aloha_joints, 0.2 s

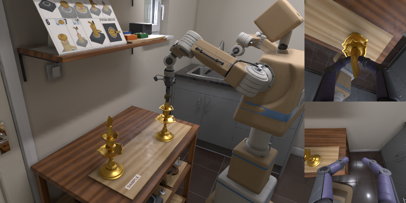R joints 108 38 -88 129 -84 -26 -99, 469 -201 1178, 70 13 -71, 18 -98 0, 33, tips 0 -25 146, 0 24 146. L joints 113 7 -130 67 -64 35 -77, 488 195 1072, 0 0 -100, 69 -73 0, 13, tips 0 15 146, 0 -14 146. Torso joints 609. Base. Camera -232 1071 1550, 63 -66 -40, -71 -71 4
[1.981, 0.124, -2.262, 1.175, -1.121, 0.609, -1.335, 0.10, 0.000, 0.015, 0.146, 0.000, -0.014, 0.146, 1.884, 0.662, -1.533, 2.255, -1.472, -0.447, -1.735, 0.26, 0.000, -0.025, 0.146, 0.000, 0.024, 0.146, 0.609, 0.000, 0.000, 0.000]

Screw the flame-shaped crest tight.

[1.978, 0.125, -2.257, 1.173, -1.129, 0.605, -1.846, 0.00, 0.000, 0.004, 0.141, 0.000, 0.003, 0.138, 1.884, 0.662, -1.533, 2.255, -1.472, -0.448, -1.735, 0.26, 0.000, -0.025, 0.145, 0.000, 0.025, 0.146, 0.610, 0.000, 0.000, 0.000]
